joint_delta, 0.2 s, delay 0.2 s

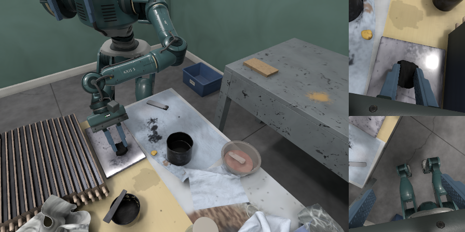R joints 124 5 -87 87 -56 97 -95, 348 59 332, 0 0 -100, 0 -100 0, 110. L joints 69 32 -76 80 39 -89 90, 614 259 40, 40 38 -83, 69 -72 0, 24. Torso joints 340. Camera 936 504 532, -70 -14 -70, -19 98 0

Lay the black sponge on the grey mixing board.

L488495497493491511506499
